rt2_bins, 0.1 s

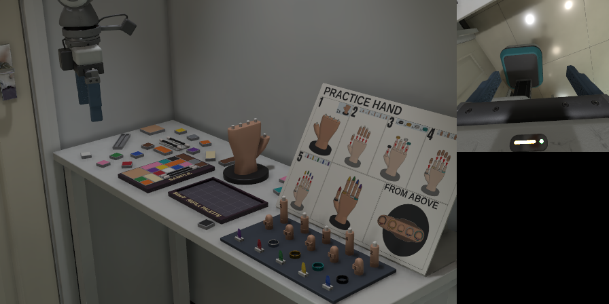R 401 -150 320, 0 0 -100, 0 -100 0, 110. Base. Camera 175 -1531 737, 32 88 -35, 93 -35 -4

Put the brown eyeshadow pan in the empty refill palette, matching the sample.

0 128 128 128 128 128 128 0 138 128 128
